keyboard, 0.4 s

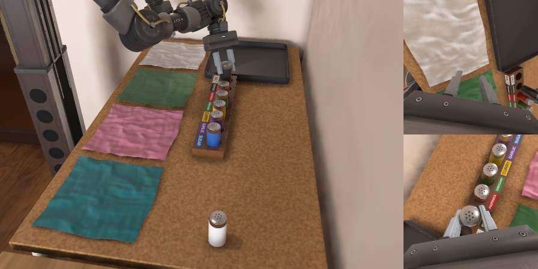R 86 566 1112, 22 86 -46, -90 -1 -44, 39. L -132 544 1377, 34 94 -6, 72 -30 -63, 40. Base. Camera 677, 0 61 80, 100 0 0

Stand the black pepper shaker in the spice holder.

R> f8 x5
